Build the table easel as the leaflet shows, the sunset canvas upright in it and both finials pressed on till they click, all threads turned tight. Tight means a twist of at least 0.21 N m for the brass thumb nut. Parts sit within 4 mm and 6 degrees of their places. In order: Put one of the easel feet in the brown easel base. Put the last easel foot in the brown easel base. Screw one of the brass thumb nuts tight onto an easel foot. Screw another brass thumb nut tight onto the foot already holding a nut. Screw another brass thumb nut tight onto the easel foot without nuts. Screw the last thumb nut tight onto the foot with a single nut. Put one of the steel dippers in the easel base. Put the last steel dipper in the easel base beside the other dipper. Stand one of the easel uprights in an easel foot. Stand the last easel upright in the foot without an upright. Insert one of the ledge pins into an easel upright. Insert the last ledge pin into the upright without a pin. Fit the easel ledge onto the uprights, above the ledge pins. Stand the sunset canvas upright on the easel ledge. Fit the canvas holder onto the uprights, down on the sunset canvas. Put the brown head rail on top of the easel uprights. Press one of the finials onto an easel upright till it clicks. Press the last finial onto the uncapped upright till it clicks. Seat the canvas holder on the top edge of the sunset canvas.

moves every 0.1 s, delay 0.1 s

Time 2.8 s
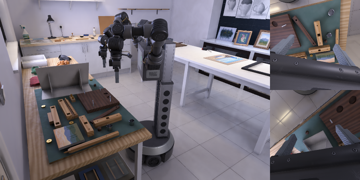C526 R432622625500600500512500401110e467529680 L470607508500600500512500401110e533533518

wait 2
L501500500
L502500499501500501500
L504500498502500502500
L505500497503500503500
L506500496504499504500e516506494
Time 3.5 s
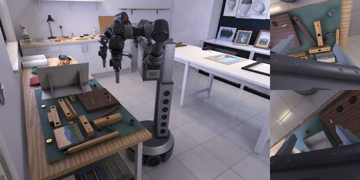C526 R431622625500600500512500401110e467529680 L471607508499600502512502401110e534534517

L507500496505499505500e520508493
L508501496505500506500e522510492
L509502496506500507500e524514490
L508504496507500508500e526516489
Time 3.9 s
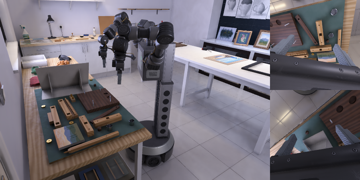C526 R431622625500600500512500401110e467529680 L473607506492599508512509401110e541537514

L508505497508501509500e527520488
L507506498508502509500e527523487
L506507499509502510500e527526486
L504508501510503511500e526529485
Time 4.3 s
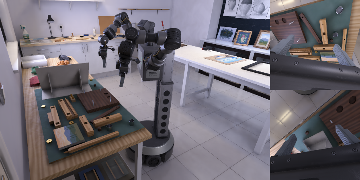C526 R431622625500600500512500401110e467529680 L476609505479596520508522403110e553547508

L502508504511504512500
L499509507511505512500
L496509509511506513500
L493509512511508513500
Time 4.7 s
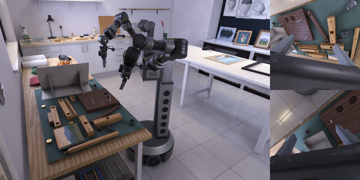C526 R432622625500600500512500401110e467529680 L476613507466587535497536407110e562560502

L489508515511509514500
L486506519511511515500
L483504521510512516500e500544485
L480502523508514517500e493544485
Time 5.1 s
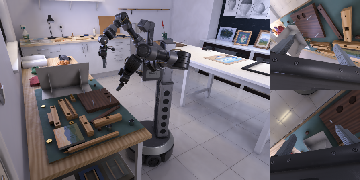C526 R431622625500600500512500401110e467529680 L472615513457575550480546413110e565572498

L476500525506516518500e486542485
L472499526503518521500e481538487
L469497526500519523500e476534488
L466495525496519526500e471532490
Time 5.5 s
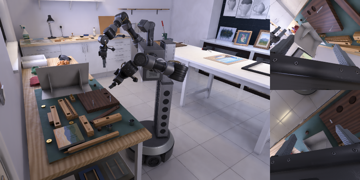C526 R431622625500600500512500401110e467529680 L461615523452558565447540425110e558591491

L462492526492520528500e466526489
L460490526489521530500e461518492
L460487527486520531500e460510494
L461484528485520532500
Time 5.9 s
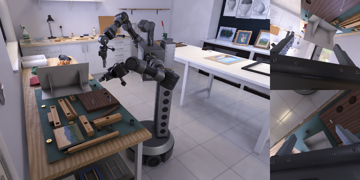C526 R431622625500600500512500401110e467529680 L449613531451549572422511439110e548598488

L463481530483519531500
Re500500500 L465480530482518530500e461494500
L466477530481517530500e463487502
L468473529480517531500e467480503
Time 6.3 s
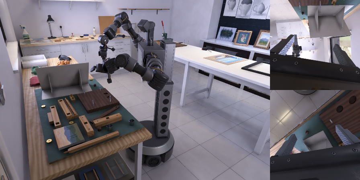C526 R431622625500600500512500401110e467529680 L433605543450546573415462465110e529597487

L471472530478517531500e467475506
L476473527479514527500e474474506
L478473525479513526500e476472508
L481473521479512525500e481470509
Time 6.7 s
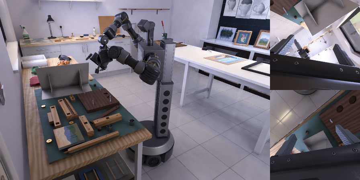C526 R431622625500600500512500401110e467529680 L424596553448547571429430494110e520590489

L483473519480511524500e486469509
L486474517480509522500e488470510
L488475515481508520500e492470510
L490476512482507519500e495472510
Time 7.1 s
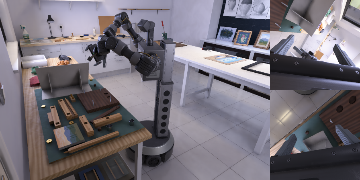C526 R431622625500600500512500401110e467529680 L417585560443549565458414528110e512576494

L491477509483506517500e498473510
L493480508484506515500e499475510
L494481506485505513500e500477509
L496483505487504512500e501480508
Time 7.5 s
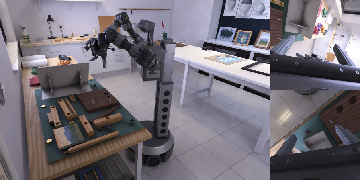C526 R431622625500600500512500401110e467529680 L414577563438550560479416549110e512566497

L497486503489503510500e502484507
L498488502491502508500e503487506
L498491501493501506500e502490505
L498493501495501504500e501493503
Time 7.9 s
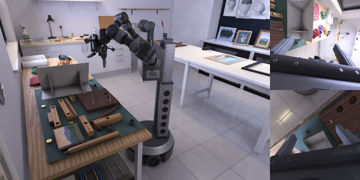C526 R431622625500600500512500401110e467529680 L413572564434551556489420559110e512562499

L499496501e501495502
L500498501499500501500
hold
L500500500
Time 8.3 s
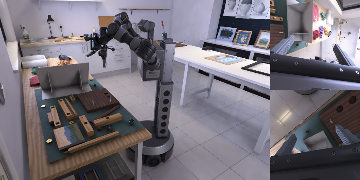C526 R431622625500600500512500401110e467529680 L413571564433551554492422562110e513559500

hold
hold
R499498503499503501500
R497496507498508501500
R494491513495517502500
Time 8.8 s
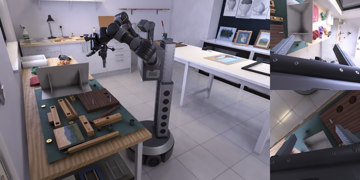C526 R431622625500600500511500401110e467529681 L413571564433551554492422562110e513559500

R492488520493526503500
R489484526491533504500
R487482529489536504500
R487481530488538503500
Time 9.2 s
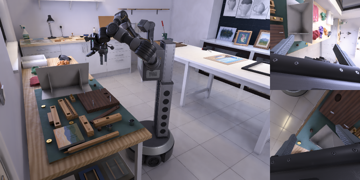C526 R428618632495600492481492402110e465526692 L412571564433551554492422562110e513559500

R487481530487539501500
R487481529486538500500e494503555
R486481529485538499500e494506556
R486481530484537498500
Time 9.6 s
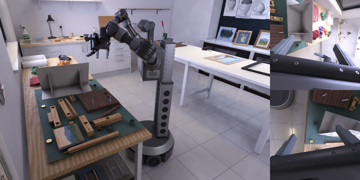C526 R423609644485596479433474431110e463526718 L413571564433551554492422562110e513559500

R486480531483537497500
R487480530482536496500
R487480529482535495500
R487481529481535494500
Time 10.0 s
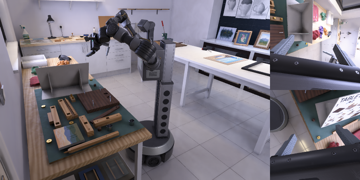C526 R418603654477592468410467471110e463528733 L413571564433551554492422562110e513559500

R486480530480535492500e511512544
R487481530479534491500
R487480530478533491500
R487480530478532490500
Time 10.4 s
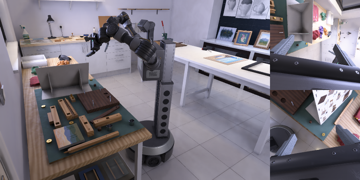C526 R413596665469585458405476522110e467533750 L412571564433551554492422562110e513559500

R487479530477531489500
R486479530476530487500
R486480529475529487500
R487480530474529486500e513522533
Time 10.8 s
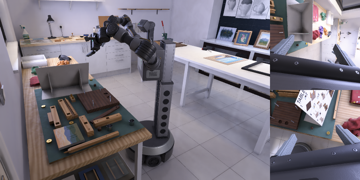C526 R408588676461576448421501562110e471541765 L413571564433551554492422562110e513559500

R487480530474528485500
R488479530473526484500
R487480530473524484500
R487480530473523484500 L500500500
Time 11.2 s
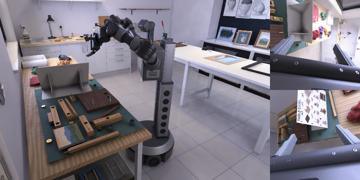C526 R402579689453564438456544578110e476552780 L413571564433551554492422562110e513559500

R488480529474521484500
R490483524477518486500
R493488517483513489500
R496493509490507494500
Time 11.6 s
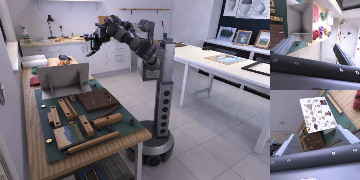C526 R398573699449553433485571568110e478559785 L413571565433551554492422562110e513559500

hold
R499499500499501499500
R500500500500500500500
R500500500
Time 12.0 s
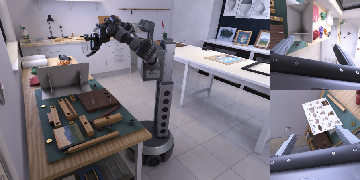C526 R397571701447550432494578562110e479561787 L413571564433551554492422562110e513559500

R500499500e503497500
R500496500e502492499 L500496500e500496500
R500489500e502487499 L500489500e500490500
R501482500e500482500 L500481500e500482500
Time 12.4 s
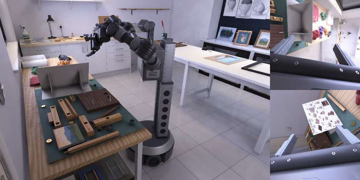C526 R397571701447550432493578562110e479560787 L413571565433551554492422562110e513559500

R501474500e500476499 L501474500e500477501
R501470500e500474498 L501470500e500474501
R500473500e500475499 L501473500e500475501
R500476500e500476500 L500476500e500476500
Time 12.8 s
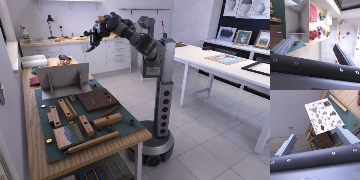C526 R397562701447550432493578562110e479551786 L413562564433551554492422562110e513551501

R500478500e500477500 L500478500e500476500
R500477500e500477500 L500478500e500477500
R500477500e500477500 L500477500e500477500
R500476500e500476500 L500476500e499477500
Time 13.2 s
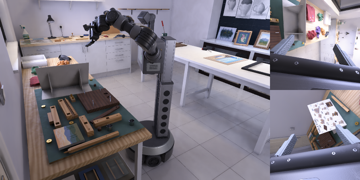C526 R397553701447550432493578562110e479542786 L413553564433551554492422562110e513542501

R500476500e500477500 L500476500e500477500
R500477500e500478500 L500478500e500478500
R500479500e500479500 L500479500e500478500
R500480500e500479501 L500480500e500479499
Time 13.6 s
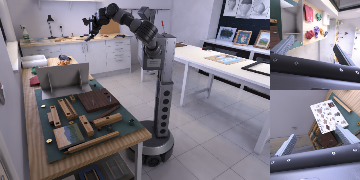C526 R397543701447550432493578562110e479532786 L413543564433551554492422562110e513531501

R500484500e500481502 L500484500e500480498
R500490501e500487502 L500490500e501487498
hold
R500500500
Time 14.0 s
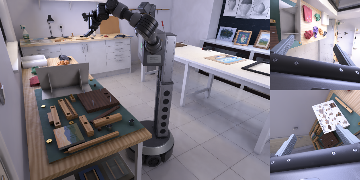C526 R397538701447550432493578562110e479526787 L413538564433551554492422562110e513526500

hold
hold
hold
L503507496500500500460
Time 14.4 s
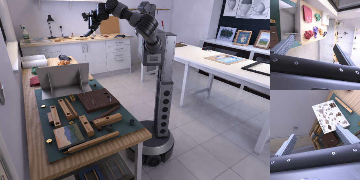C526 R397538701447550432493578562110e479526787 L412538564433551554492422562110e513526500

L506517491500500500460
L510533482500500500460
L513545475500500500460
L516555470
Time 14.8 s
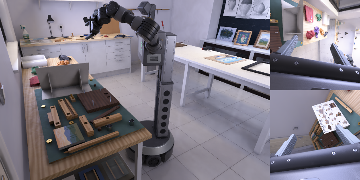C526 R397538701447550431493578562110e479526787 L415546560433551554492422562084e515531497

L517559468500500499500
L518560468498500496500e523538486
L518561467495500493500
L519562467492500489500
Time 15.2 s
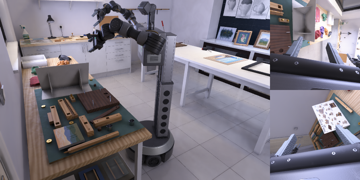C526 R397537701447550432493578562110e479526787 L422571547435555553488424564066e525550490

L519563467490499486500
L519564466489499484500
L519563466488499484500
R500500500 L520563465488499484500
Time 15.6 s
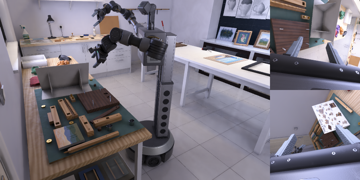C526 R397538701447550432493578562110e479526787 L429592536445570545477435572066e527554489

L521563466488498484500
L521563465488498484500
L521562465487498484500e489508500
L521562465487499484500
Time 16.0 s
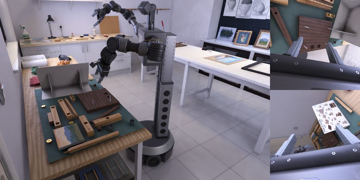C526 R397538701447550432493578562110e479526787 L438619521462587531462455581066e525558488

L521562465488498484500
L521561465488498484500
L521561465487498484500
L521560465487498485500e476512503
